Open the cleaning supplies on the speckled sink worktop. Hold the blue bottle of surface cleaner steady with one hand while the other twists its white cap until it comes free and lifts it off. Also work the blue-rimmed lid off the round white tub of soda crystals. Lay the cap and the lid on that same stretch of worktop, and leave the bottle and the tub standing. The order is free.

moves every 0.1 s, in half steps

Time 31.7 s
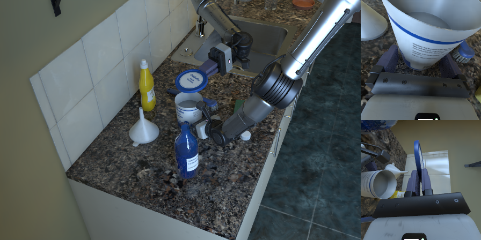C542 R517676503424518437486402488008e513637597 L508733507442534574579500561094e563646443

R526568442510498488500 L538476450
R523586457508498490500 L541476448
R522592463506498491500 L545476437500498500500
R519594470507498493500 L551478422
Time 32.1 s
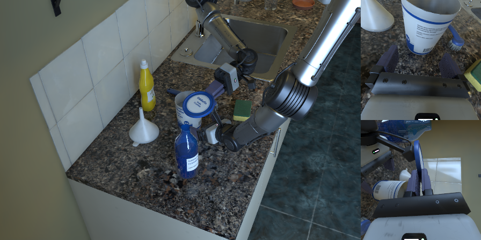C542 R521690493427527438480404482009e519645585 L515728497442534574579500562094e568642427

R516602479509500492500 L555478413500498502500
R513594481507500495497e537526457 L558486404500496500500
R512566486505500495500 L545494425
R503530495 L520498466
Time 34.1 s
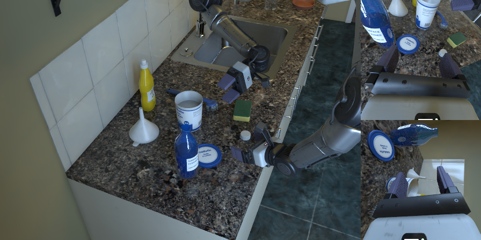C542 R533691494429534438474406478068e522647586 L547709453440535572577500564094e594619390

hold
hold
hold
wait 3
R500500498
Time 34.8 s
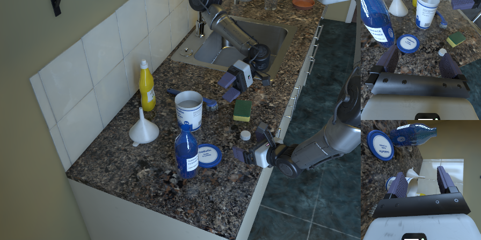C542 R533690495429533438475406478068e522647586 L547708452440534572577500564094e594618390

hold
hold
hold
hold
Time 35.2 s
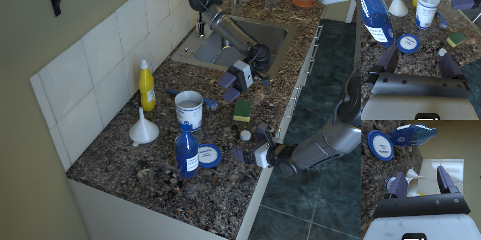C542 R533690494429533438475406478068e522647586 L547708452440534572577500564094e594618390

hold
hold
hold
hold
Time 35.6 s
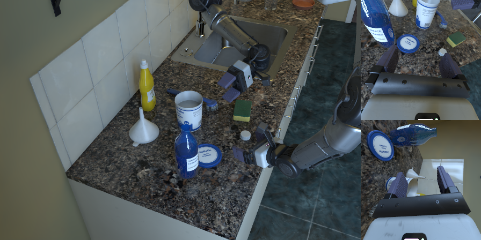C542 R533690494429533438475406478068e522647586 L547708452440534572577500564094e594618390

done
